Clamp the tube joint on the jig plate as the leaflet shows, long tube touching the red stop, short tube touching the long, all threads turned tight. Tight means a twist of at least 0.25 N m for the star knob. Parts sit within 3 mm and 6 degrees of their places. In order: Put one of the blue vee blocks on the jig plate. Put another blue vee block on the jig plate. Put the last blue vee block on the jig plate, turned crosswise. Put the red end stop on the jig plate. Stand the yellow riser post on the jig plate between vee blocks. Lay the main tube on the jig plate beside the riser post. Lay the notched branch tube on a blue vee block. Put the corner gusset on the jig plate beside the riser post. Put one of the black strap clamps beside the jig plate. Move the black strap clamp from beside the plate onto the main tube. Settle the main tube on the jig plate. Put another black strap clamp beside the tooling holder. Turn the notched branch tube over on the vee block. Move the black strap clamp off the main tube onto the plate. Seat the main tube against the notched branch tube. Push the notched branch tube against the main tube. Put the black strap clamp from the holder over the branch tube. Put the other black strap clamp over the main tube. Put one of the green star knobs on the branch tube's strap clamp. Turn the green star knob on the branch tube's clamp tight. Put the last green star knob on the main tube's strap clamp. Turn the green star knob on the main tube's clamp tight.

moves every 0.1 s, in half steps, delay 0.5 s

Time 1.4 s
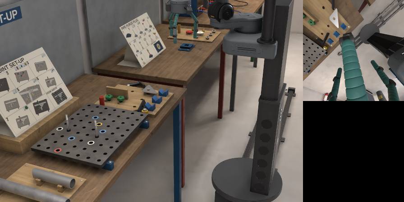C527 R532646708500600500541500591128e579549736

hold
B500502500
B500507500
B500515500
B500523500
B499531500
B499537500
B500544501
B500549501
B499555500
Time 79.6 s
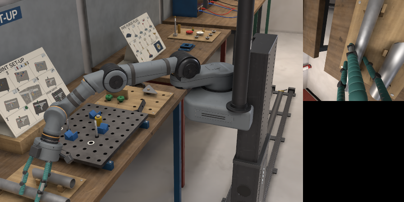C527 R389724516468586460441515579068e461635568

hold
R500500500500500500500
hold
R500498500
R500486500
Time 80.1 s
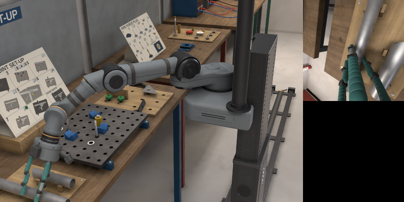C527 R389724516468586460441515579057e461635568

R500472500
R498464501
R498466501
R500474500
hold
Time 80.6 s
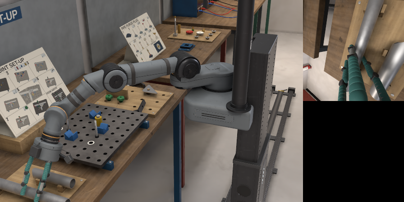C527 R389724516468586460441515579057e461634568

hold
hold
hold
R498494501502500504500
R497494499
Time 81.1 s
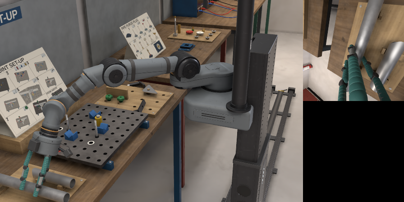C527 R389718516468586460441515579056e462630569

hold
R498494501
R499494503500500504500
hold
R500492500501500502500
R500480500
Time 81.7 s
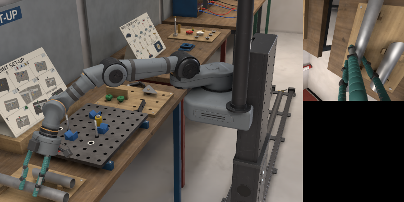C527 R389718516468586460441515579056e462630568

R501464506501502502500
R506444529502512499500
R512430554504522495500
R517424572505528493500
R519428580506532490500
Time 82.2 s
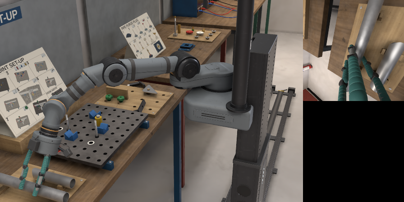C527 R389716516468586460441515579056e462629568

R519442589506536490500
R521458597507538492500
R524470603505542493500
R524474603506544495500
R525478604507544496500
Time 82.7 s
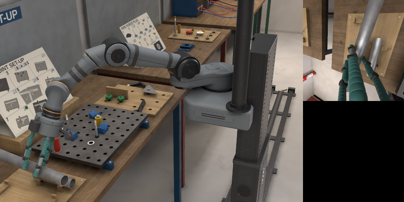C527 R391700530465589470460515590056e466608573

R525480604507544496500
R524482607506544499500e525474514
R523482605507544501500e523480510
R525484606508546503500e522482511
R525486606507546505500e520486512
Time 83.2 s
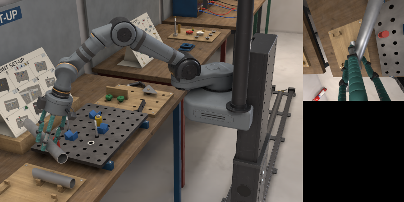C527 R396692557462592488499513599056e473594580

R524488607505546506500e521490514
R524490607506544508500e517498511
R525504604507544510500e512506510
R525520600506542511500e507520510
R524534594506540511500
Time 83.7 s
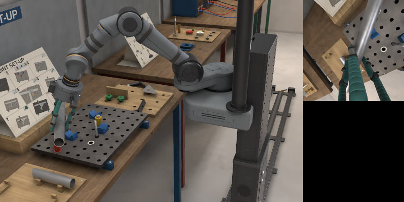C527 R402689585461592508540510591056e480587584

R522542586506536511500
R515546560506526508500
R511546535505516504500
R506536515
R503526505
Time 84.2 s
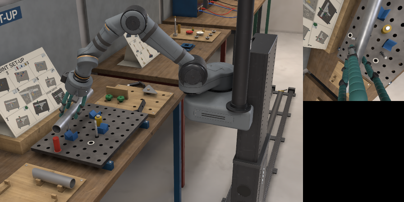C527 R407692612459588525572513569056e483590588

R502510499
R504502500
hold
hold
R502496499504500498500
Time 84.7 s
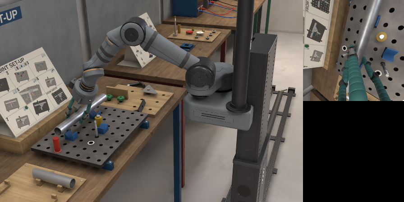C527 R409704621459585532579516559056e482600589

hold
hold
hold
hold
hold
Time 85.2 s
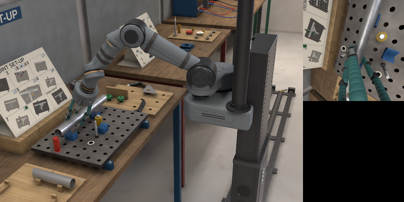C527 R409704621460586532580515559056e482601589

R503496501
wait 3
R501506497505500497500
R502516495507502496500
R502522495
R501520497504500500500
R501516497
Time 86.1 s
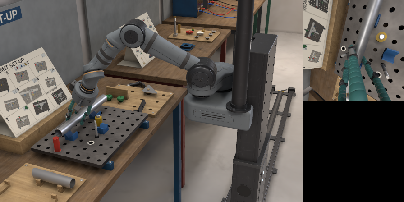C527 R409704621460585533579515559056e482601589

R500510496
R497504495502500499500
R498500492
hold
R501496497
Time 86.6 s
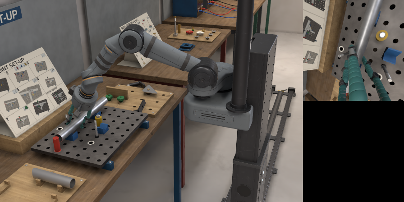C527 R409710620461585535580512559056e481607587

hold
hold
R502500499500500500517
hold
hold
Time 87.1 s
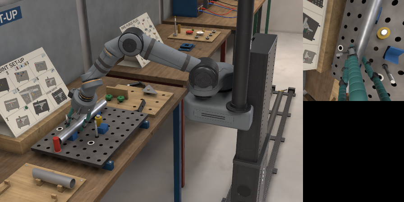C527 R409711619461585535580512559056e480608587

hold
R500502500
hold
hold
hold
hold
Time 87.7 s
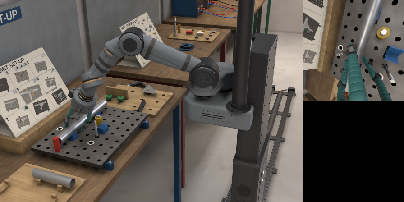C527 R409711619461585535580513559074e480608587

hold
hold
R500502500
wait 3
R506486495
R511470487
R510452475504494498500
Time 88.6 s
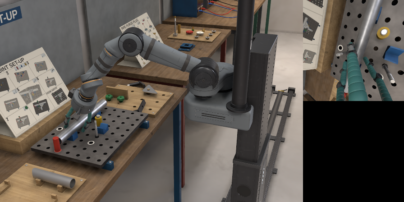C527 R409712619461585535580512559074e480608586

R500442464509484495497
R467448454517468494500
R437462447524456490493
R425472442528450485500
R429478440528448485496
R439482439528448485500
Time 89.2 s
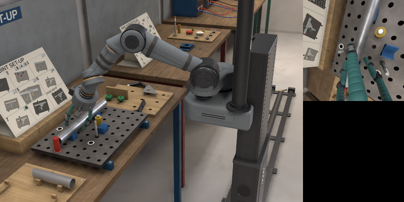C527 R410704615460585535578511561073e484601583

R451490440528450485500
R457498439528450485500
R461502437530450484500
R468502438530450484500
R473500440530450484500
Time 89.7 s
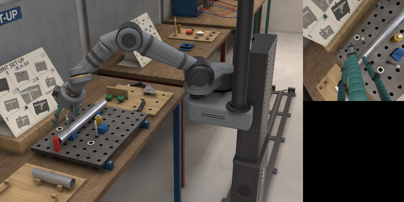C527 R395695600454581537546486588063e476602576

R480502440530452484500
R484502438532452483500
R489504440532452483500
R496504439532452483500
R504506442532452483500
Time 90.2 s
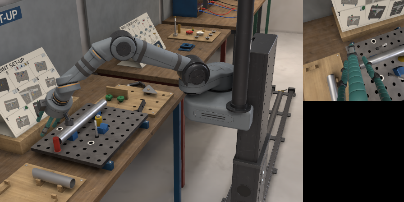C527 R385695583449578537499457590063e471607568

R507506440533452485500
R515508443533454485500
R521506444533454485500
R528506445535454484500
R534508449535454484500
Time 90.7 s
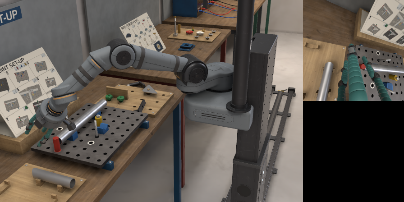C527 R382696567445575536455437563063e471612560

R540508450536454486500
R545510452536454486500
R552514453536456486500
R559522458537456485500
R565528460537456485500
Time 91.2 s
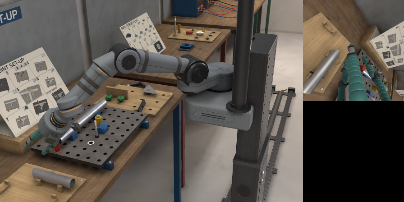C527 R388698552440572534428433515063e476612551

R566532466537458488500
R550534474531466491500
R529536487525476492500
R505532497512486494500
R489522506
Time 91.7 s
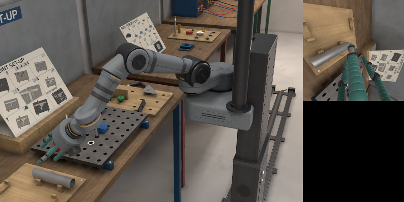C527 R402702540435569531425446461063e484609542

R488512508500500500500
hold
hold
hold
R500500500
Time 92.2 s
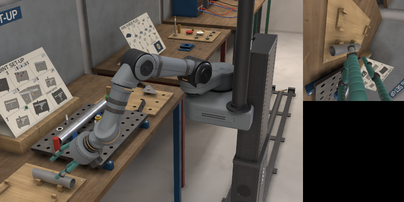C527 R410710536432567529435463434063e485613538

hold
hold
R491510505
R482520509
R472530515
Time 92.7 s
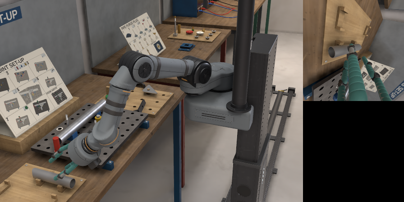C527 R409711537432567529435463434063e485613538

R467534515
R471530513
R476524510
R482518509
R488512506
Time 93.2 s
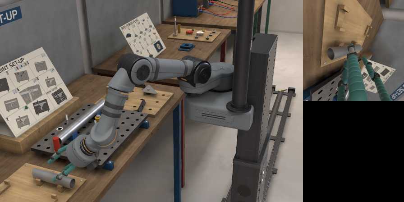C527 R406715538432567530435463434063e482617539

R494506501
hold
hold
R500500500500500500472
R500500500
